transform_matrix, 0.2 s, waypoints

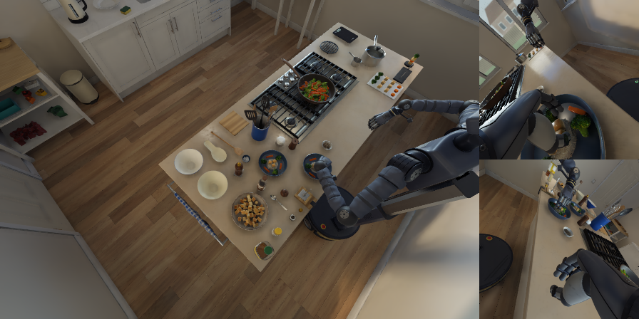R 400 -196 1028, 0 0 -100, 9 100 0, 16, tips 15 32 124, 21 63 126, 4 63 126, -13 63 121, -28 65 109. L 301 289 960, 3 -10 -99, -31 95 -10, 40, tips 15 -19 124, 24 -74 125, 6 -74 125, -10 -40 66, -21 -39 60. Base. Camera 70 1067 2210, 37 -20 -91, -41 -91 3
right matrix: -0.996 0.090 0.002 0.400 0.090 0.996 -0.001 -0.196 -0.002 0.000 -1.000 1.028; gripper: 0.016; thumb: 0.015 0.032 0.124; index: 0.021 0.063 0.126; middle: 0.004 0.063 0.126; ring: -0.013 0.063 0.121; little: -0.028 0.065 0.109
left matrix: -0.951 -0.308 0.033 0.301 -0.310 0.946 -0.099 0.289 -0.001 -0.104 -0.995 0.960; gripper: 0.040; thumb: 0.015 -0.019 0.124; index: 0.024 -0.074 0.125; middle: 0.006 -0.074 0.125; ring: -0.010 -0.040 0.066; little: -0.021 -0.039 0.060
base: 0.000 0.000 0.000

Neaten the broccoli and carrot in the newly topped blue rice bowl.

right matrix: -0.996 0.089 0.003 0.399 0.089 0.996 0.003 -0.196 -0.003 0.004 -1.000 1.029; gripper: 0.017; index: 0.020 0.063 0.126; middle: 0.004 0.062 0.125
left matrix: -0.992 -0.121 0.016 0.279 -0.122 0.988 -0.094 0.291 -0.005 -0.095 -0.995 0.988
base: 0.000 0.000 0.001
